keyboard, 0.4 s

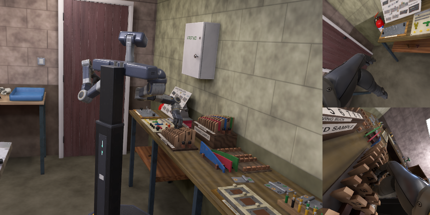R 159 629 2122, -20 95 -24, 38 -15 -91, 15, tips 15 32 124, 23 63 125, 6 61 124, -10 40 66, -21 39 60. L -536 422 2524, 0 100 -1, -44 -1 -90, 96, tips 15 12 123, 21 -106 124, 4 -106 125, -13 -107 122, -28 -104 102. Base. Camera 710, 2 22 98, 100 -7 0

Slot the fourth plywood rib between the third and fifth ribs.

R> r36 s1 z6 thumb 0 1 0 middle 1 0 0
